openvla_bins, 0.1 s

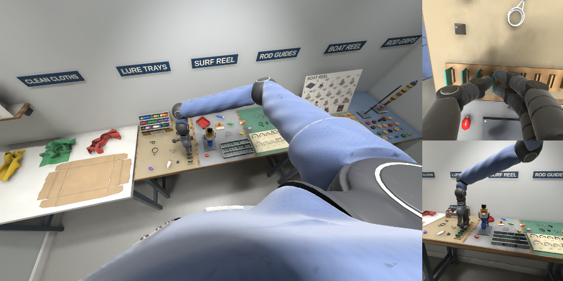R -165 67 1029, 0 56 83, -19 -81 55, 0, tips 0 -11 177, 15 11 179, -15 12 179. Head -15 56. Camera 937, 0 -55 -83

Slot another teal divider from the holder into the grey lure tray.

133 125 119 128 125 124 0 128 131 127 128 126 127 128 126 127 128 128
